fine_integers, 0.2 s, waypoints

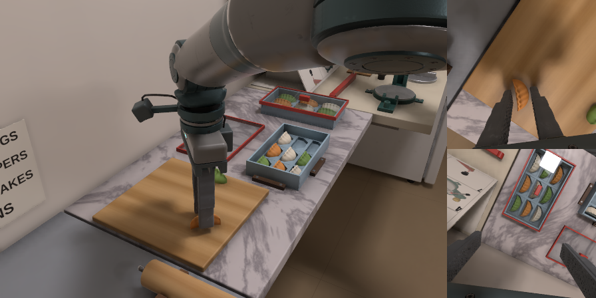R 611 -409 225, 0 0 -100, 0 100 0, 128. L 670 132 34, 0 1 -100, 43 -90 -1, 29. Camera 533 654 473, 17 -85 -50, -98 -19 0
61129,-40898,22469,-3,-31394,-10,12800,66963,13212,3440,-30587,-6893,-35,2911

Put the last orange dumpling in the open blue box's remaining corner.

61089,-40885,22482,-1,-31405,5,12800,66995,13261,2778,-30590,-6898,-65,2911
